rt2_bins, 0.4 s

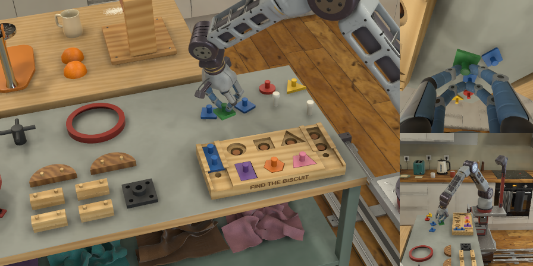R 670 -458 87, -27 -21 -94, 59 -81 1, 9, tips 18 -14 146, 18 11 146, -18 4 144, -18 -7 144. Base. Camera 1068 931 1126, -17 -76 -62, -97 26 -5

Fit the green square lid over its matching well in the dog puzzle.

0 98 194 128 128 127 93 255 128 128 128 128 128 128 128 128 128 128 128 128 128 128 128
